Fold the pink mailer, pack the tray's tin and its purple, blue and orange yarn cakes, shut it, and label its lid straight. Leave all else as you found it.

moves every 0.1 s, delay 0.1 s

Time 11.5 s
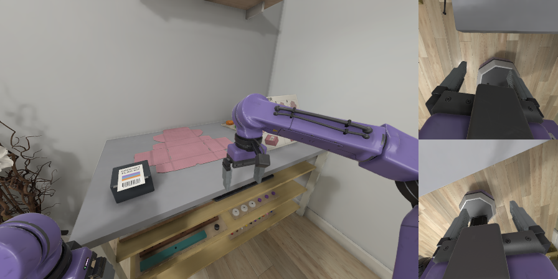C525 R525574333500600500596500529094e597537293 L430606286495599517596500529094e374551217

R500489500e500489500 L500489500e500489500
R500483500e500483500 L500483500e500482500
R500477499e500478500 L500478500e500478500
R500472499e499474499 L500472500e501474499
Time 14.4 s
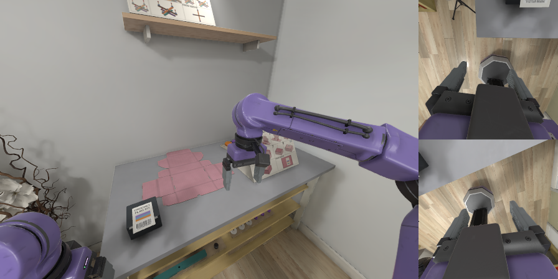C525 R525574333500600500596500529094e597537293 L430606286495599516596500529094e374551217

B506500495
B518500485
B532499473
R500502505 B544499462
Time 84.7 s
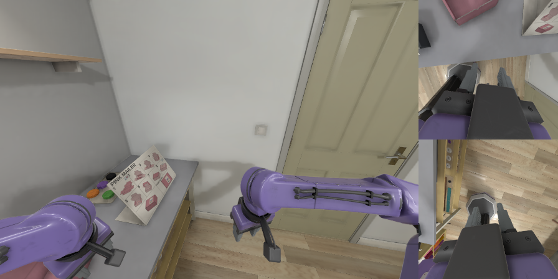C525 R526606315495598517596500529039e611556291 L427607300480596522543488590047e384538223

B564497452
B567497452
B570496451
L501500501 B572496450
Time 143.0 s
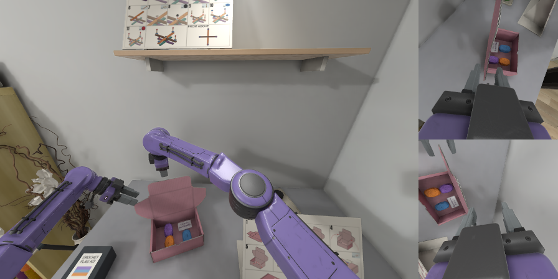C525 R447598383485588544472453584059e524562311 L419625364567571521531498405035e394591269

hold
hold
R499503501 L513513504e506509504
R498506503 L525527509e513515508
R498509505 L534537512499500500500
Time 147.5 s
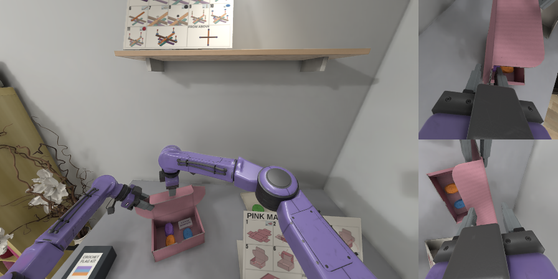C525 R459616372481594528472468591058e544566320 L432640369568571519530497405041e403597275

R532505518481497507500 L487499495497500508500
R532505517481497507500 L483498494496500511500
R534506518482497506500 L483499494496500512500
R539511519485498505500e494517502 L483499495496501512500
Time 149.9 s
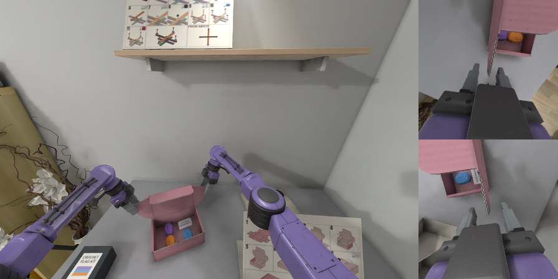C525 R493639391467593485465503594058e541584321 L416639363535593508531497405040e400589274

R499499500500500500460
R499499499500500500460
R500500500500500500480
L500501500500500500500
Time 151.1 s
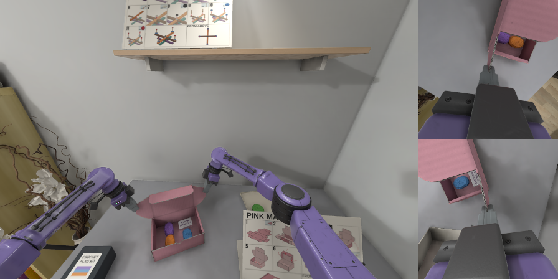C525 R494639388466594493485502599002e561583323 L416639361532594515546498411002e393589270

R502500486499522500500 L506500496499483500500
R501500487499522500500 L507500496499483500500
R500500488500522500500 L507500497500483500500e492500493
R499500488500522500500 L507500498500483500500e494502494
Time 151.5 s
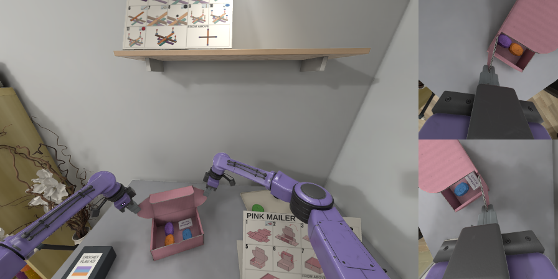C525 R495639383466594503514502599002e573580322 L419639360528594521565498424002e389588266

R497500488500522500500 L507500498499483500500e496499496
R497500489499522500500 L508500499499483500500
R496500489499522500500 L508500499499484500500
R495500490499521500500e502493499 L508500500499484500500
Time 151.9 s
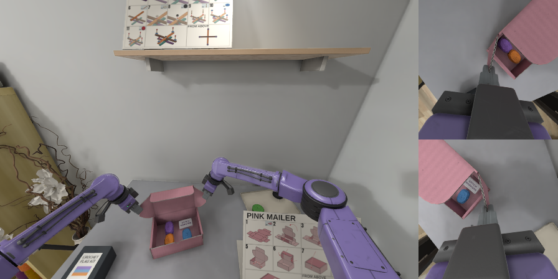C525 R495639378468594513542502591002e578576320 L421639359522594526580498440002e387588264

R494500490500521500500e499493500 L508500501500484500500
R493500491500522499500e496492500 L509500501500483500500
R493500491500522499500 L509500501500483500500
R492500492499522500500 L509500502499484500500
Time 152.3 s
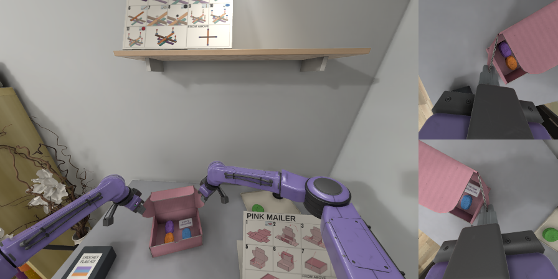C525 R493639374474594522566501575002e578573320 L424639359515594531591499459002e387586264

R492500493499521500500 L509500503499484500500
R491500495499521500500 L509500504500484500500e507498507
R490500495500522499500e483491502 L510501504500484500500
R490500496500522499500 L510501505500484500500
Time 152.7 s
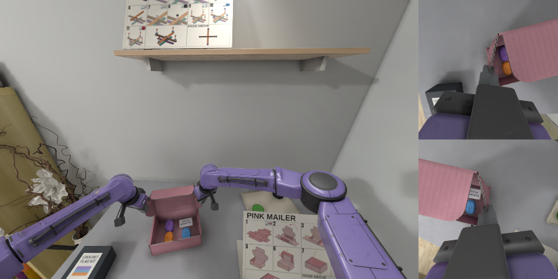C525 R490639372481594528585501553002e574569320 L428639360507594532598499480002e389584266

R489500496500522500500 L509501506500483500500
R489500498499521500500 L509500507500483500500
R488500499499521500500 L509501508500484501500
R488500500500521500500 L509501508500484501500
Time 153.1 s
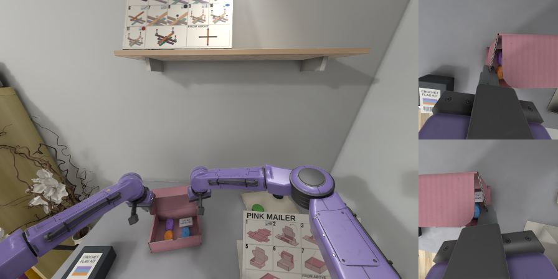C525 R486638371491594532596500527002e565565321 L431639362500594533600500502002e393582270

R491503497504518500500e480495500 L506504506505489500500
R494507494511513501500e490495499 L502508503512497501500
R497511491517507501500 L498512500517504501500
R498513489519505501500 L496514498519506501500
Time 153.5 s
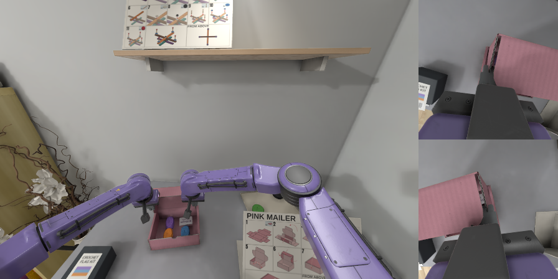C525 R482640369499592539600500503002e558563320 L433640365493592539599500517002e395581271

R498514489520503501500 L496515497519506501500e478516478
R498516491520503500500 L496516498520505501500e481519479
R498517492520502500500 L496517497520505501500e484521480
R499517493520501499500 L496518497520504501500e485522478
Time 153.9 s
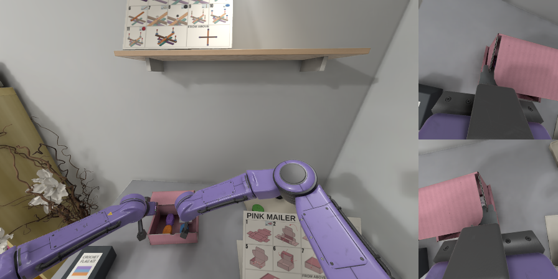C525 R482645366500579562600502499002e554560320 L432645364495578562600499509002e386587263

R500518492520500499500 L497519495519504501500
R501519493520500499500 L497519495519504501500
R500514494516500499500 L498515495515503501500
R500508497 L499509497
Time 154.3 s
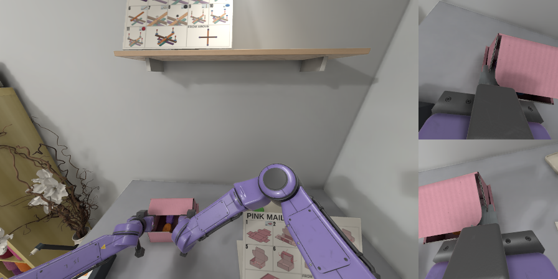C525 R481651363500559580600502499002e545564320 L431651363498559581600499503002e382596255

hold
hold
hold
hold
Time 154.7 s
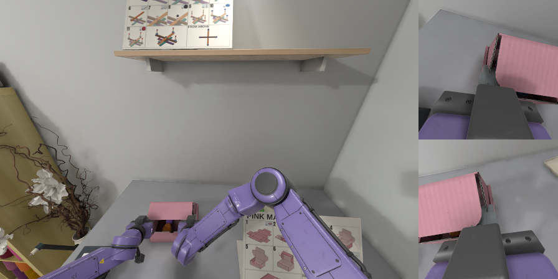C525 R481653362500553585600501499002e542566320 L431653362499553585600499502002e381599253

hold
hold
L500501500499500500518
hold
hold
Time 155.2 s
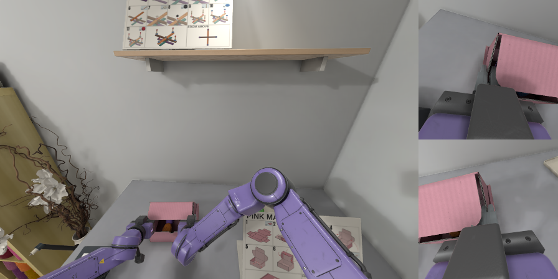C525 R481653362500553585600501499002e542566320 L431654362499553585600499502020e381599253

hold
L500498497
L498488482500502501500
L494479467500503502500
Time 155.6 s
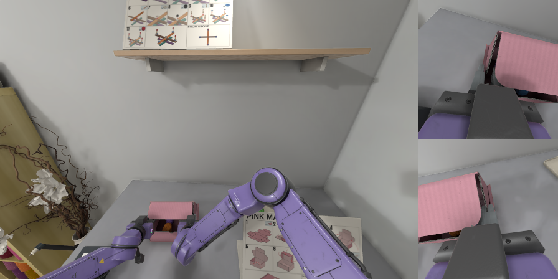C525 R481653362500553585600501499002e542566319 L431653361499553585600499502020e381599253

L479476465500503502500
L467480474498503501500
L469481490494502497500
L482480500488501492491
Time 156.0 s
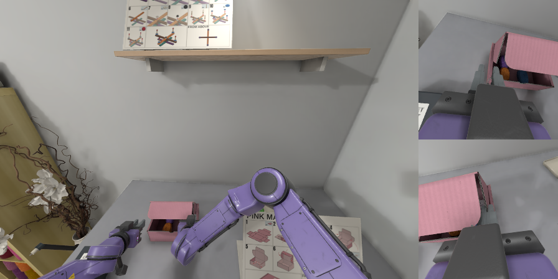C525 R481653362501554584600501499002e542566320 L423645350501554584600501498020e374593242

L496477506485501488500
L505477507484501488497
L509477507484501488500
L511478508483501488500
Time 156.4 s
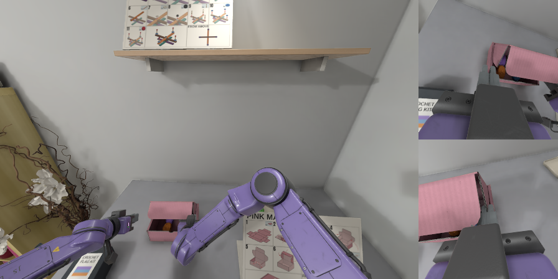C525 R481653362501553585600501499002e542566319 L421637351511568573599487498005e372583240

L514480511483502488500e511488523
Re503503501 L519482516483503488495
L527487523483504489500
L533489529483505491500
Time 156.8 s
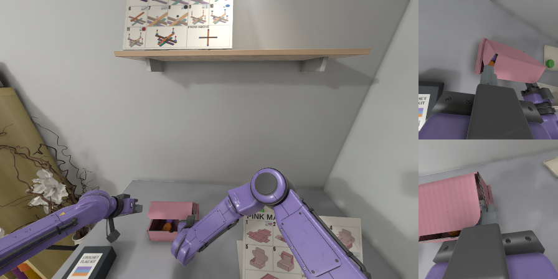C525 R481653362501553585600501499002e542566320 L426630356524579556596471500000e376578249

L537491533483506492500
L538492534483507492500
L537495532484506492500
L536498530485505492500
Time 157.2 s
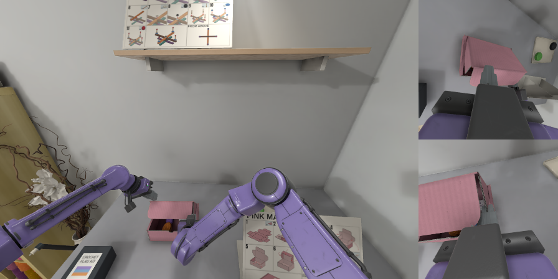C525 R481653362501553585600501499002e542566320 L440626369537587534592461499000e391576268

L534512520489504494500
Re500499500 L531531509494502496500e536521519
L521535500
L509525495
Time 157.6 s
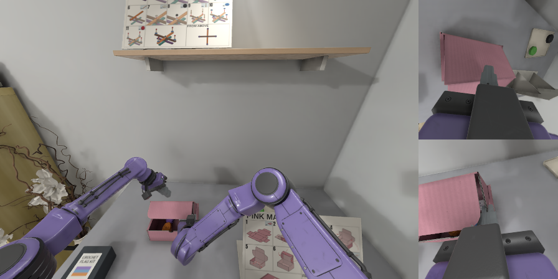C525 R481653362500553585600501499002e542566319 L453633375544587520589455500000e411580281

L501511495
R500500500500500501518
hold
R500500501500500500500
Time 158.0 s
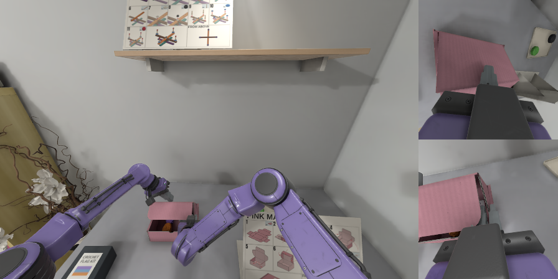C525 R482653362500553585600501499020e542566320 L454637374545587521589454501000e411583281

L499503500
R499500499
R501495487497499500500
R503489469493497499500
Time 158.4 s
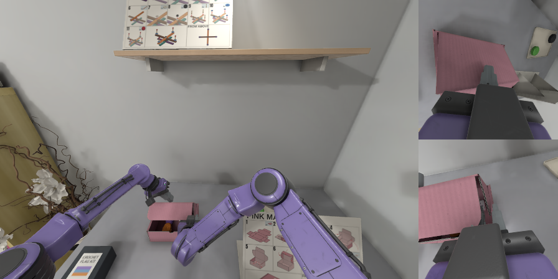C525 R481653362500553585600501499020e542566320 L454637374545587521589454500000e410583281

R503486460488497500500e517480498
R501486461484499502500
R496484470482500506500
R490480478483500510495
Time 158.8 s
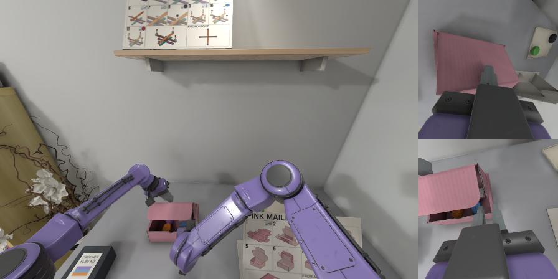C525 R482648348497566575600502502020e547560319 L454637374544587521589454501000e410583281

R484476486485499514500
R479472492487499516494
R474472499489498517500e524500500
R469475504491498517497e517506502
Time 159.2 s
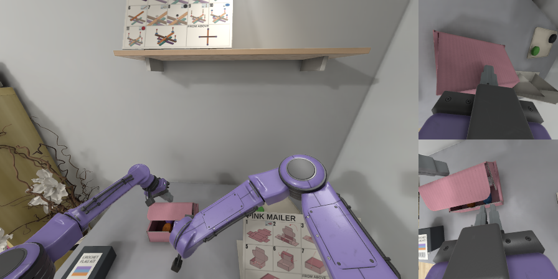C525 R476639343483577561598520501010e556555318 L454637374544587521589454501000e410583281

R462486512493498517500
R455495520495498517495
R461502519496498513500
R476502512498499508500
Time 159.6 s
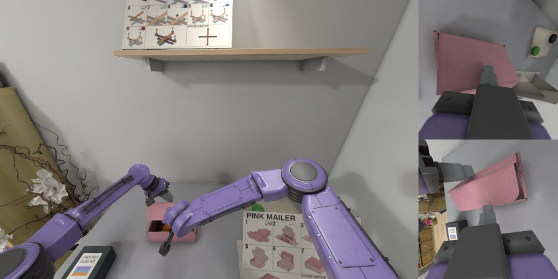C525 R461634348465577554591541500000e559559320 L454637374544587521589454501000e410583281

R490501505
hold
R500500500500500501500
hold
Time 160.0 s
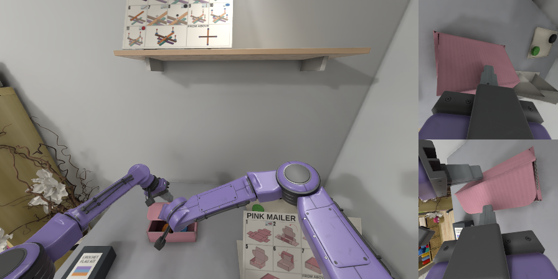C525 R457634350462576553589545500000e556562320 L454637374544587521589454501000e410583281

hold
hold
R499515499 L500504497
R499529499500499500500e494517504 L500508495
R499533497e495522505 L499512493
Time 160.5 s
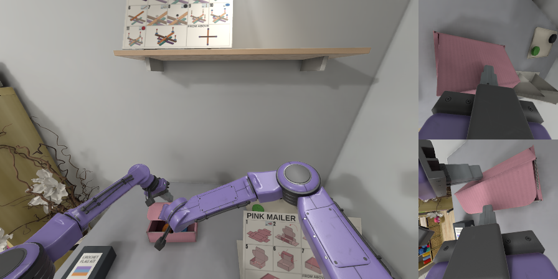C525 R457636350461576553589546500000e556562321 L454637374544587521589454501000e410583280

R500527496e495516503 L499514494500499500500
R500522496e495512502 L500513494
R500519497e497512502 L500512495
R500518503e498512502 L500510496
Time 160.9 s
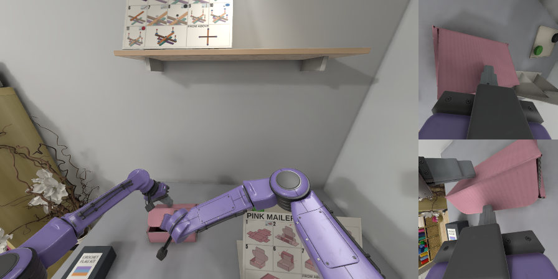C525 R457647349461576552589545501000e554569322 L454642371544587522589454501000e407585279

R500516510 L500510497
R500512513 L500508497
R500506513 L500507497
R500502508
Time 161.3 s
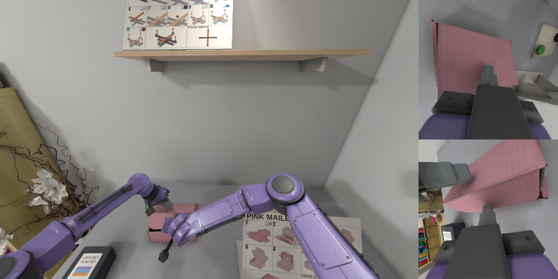C525 R457653351461576552589546501000e553573323 L454645370544587522589454501000e405586278

hold
hold
R500500501 L500501500
hold
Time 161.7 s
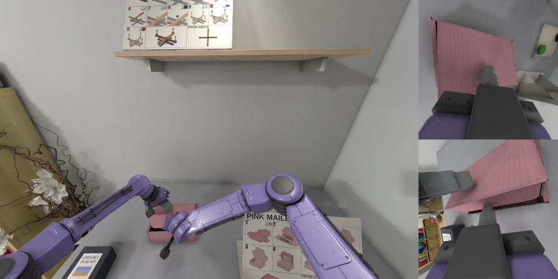C525 R457654353461576552589546501000e553574323 L454646369544587522589454501000e405587278

hold
R500503500 L500505497
R500506498 L500509495
R500507496 L500513493
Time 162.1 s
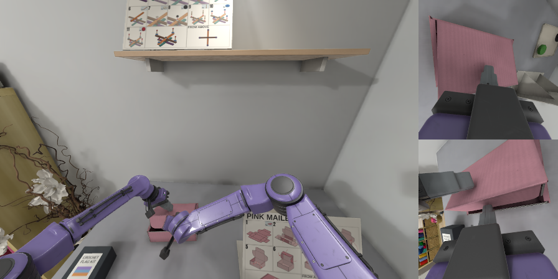C525 R457654353461576552589546501000e553574323 L454647369544587522589454501000e405587278

R501504494 L500515493
R508496486500499498500 L500521493e497511498
R518488480499498497500 L500526493e498514498
R530485485498496494500 L500529494e500516499
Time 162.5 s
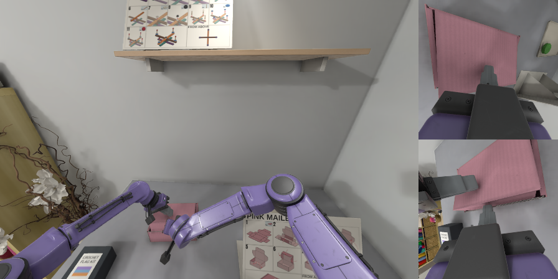C525 R459654349461576552590544502000e554574323 L454653366544587522589454501000e403589276

R540486496498495492500 L500528496e502515499
R545487504497494491500 L500522498
R545488506497494492500 L501515500
R532491505497495494500
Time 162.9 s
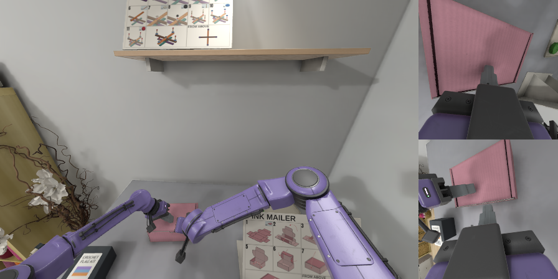C525 R473649347465581547593536507000e565567321 L454662365544587522589454501000e403594276

R518496503498497496500 L500507500
R506499503
hold
hold
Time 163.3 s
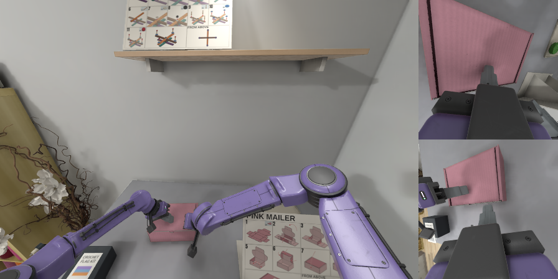C525 R480647348467583544594532510000e572563320 L454662365544587522589454501000e403595276

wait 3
R500501502
R500502503
hold
R499501502
